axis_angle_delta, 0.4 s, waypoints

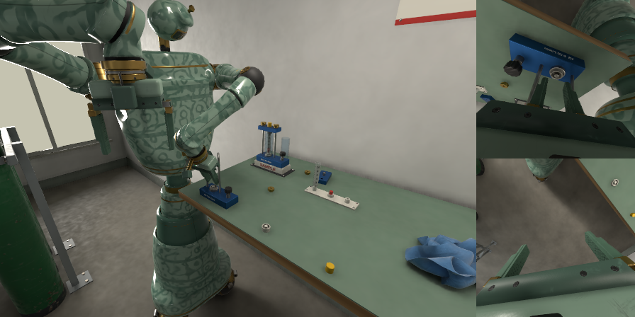R 486 -278 326, 0 0 -100, 50 87 -1, 110. L 300 5 75, -10 44 -89, -97 -25 -1, 31. Base. Camera 925 -401 467, -70 60 -39, 65 76 -1

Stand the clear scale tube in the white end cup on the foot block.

right position: 0.0 0.0 0.0
left position: 0.1 -0.3 1.0; rotation: 0.80 0.41 0.43 0.1
base: 0.0 0.0 0.0
